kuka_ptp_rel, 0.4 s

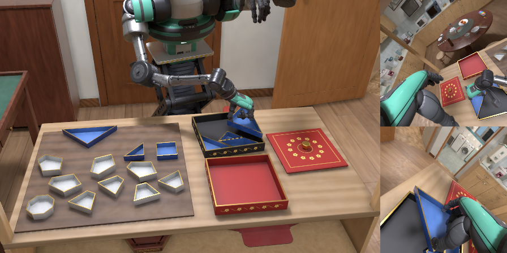R joints 53 10 -44 76 61 -75 -35, 533 54 81, 0 1 -100, 23 97 1, 38, tips 17 8 125, 21 88 127, 5 33 97, -10 40 66, -22 39 60. L joints 110 31 -57 99 74 -113 60, 460 87 474, 0 0 -100, -100 0 0, 96, tips 15 12 123, 21 -106 124, 4 -106 125, -13 -107 122, -28 -104 102. Torso joints 281. Base. Camera 1646 -592 965, -76 29 -59, 36 93 0

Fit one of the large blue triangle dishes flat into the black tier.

R: PTP_REL {A1 -0.15, A2 -0.14, A3 -0.17, A4 -0.22, A5 -0.22, A6 0.22, A7 -0.41}
R: GRIP(67.4)
L: PTP_REL {A1 -0.03, A2 0.04, A3 0.00, A4 -0.04, A5 -0.01, A6 0.04, A7 -0.07}
